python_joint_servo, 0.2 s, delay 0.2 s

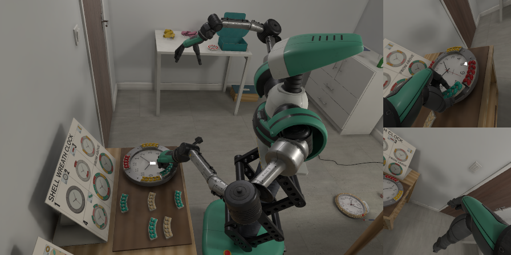R joints 3 115 22 117 101 -66 37, 442 -309 409, 0 0 -100, 100 0 0, 96, tips 15 -12 123, 21 106 124, 4 106 125, -13 107 122, -28 104 102. L joints 72 55 -92 115 44 -47 45, 462 108 72, 1 -1 -100, -86 50 -1, 12, tips 15 -28 124, 15 -66 125, 6 -44 66, -10 -41 59, -22 -40 54. Torso joints 316. Base. Camera 369 909 955, 1 -79 -62, -99 -9 10
right.servo_j([0.059, 2.003, 0.386, 2.035, 1.762, -1.158, 0.640])
right.gripper.move(0.096)
right.move_thumb(0.015, -0.012, 0.123)
right.move_index(0.021, 0.106, 0.124)
right.move_middle(0.004, 0.106, 0.125)
right.move_ring(-0.013, 0.107, 0.122)
right.move_little(-0.028, 0.104, 0.102)
left.servo_j([1.250, 0.961, -1.606, 2.006, 0.766, -0.827, 0.780])
left.gripper.move(0.012)
left.move_thumb(0.015, -0.028, 0.124)
left.move_index(0.015, -0.066, 0.125)
left.move_middle(0.006, -0.044, 0.066)
left.move_ring(-0.010, -0.041, 0.059)
left.move_little(-0.022, -0.040, 0.054)
torso.move(0.316)
base.move(0.000, 0.000, 0.000)

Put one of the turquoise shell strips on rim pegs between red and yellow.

right.servo_j([0.059, 2.002, 0.385, 2.036, 1.761, -1.158, 0.640])
left.servo_j([1.241, 0.959, -1.607, 1.998, 0.759, -0.808, 0.778])
left.gripper.move(0.000)
left.move_thumb(0.016, -0.034, 0.123)
left.move_index(0.016, -0.060, 0.124)
left.move_middle(0.006, -0.044, 0.067)
left.move_ring(-0.010, -0.042, 0.059)
left.move_little(-0.021, -0.040, 0.053)
